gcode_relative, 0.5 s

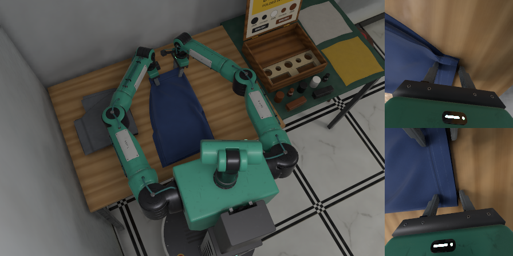R 776 -54 17, -8 17 -98, 99 11 -7, 52. L 761 74 16, -5 -14 -99, 99 11 -7, 52. Base. Camera -209 240 1559, 38 -15 -91, -32 -95 3

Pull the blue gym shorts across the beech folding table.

T1 G91 G1 X-3.3 Y-0.6 Z-0.9 A0.0 B0.0 C0.0 S42.3
T2 G91 G1 X-3.6 Y-0.3 Z-1.3 A0.0 B0.0 C0.0 S42.4
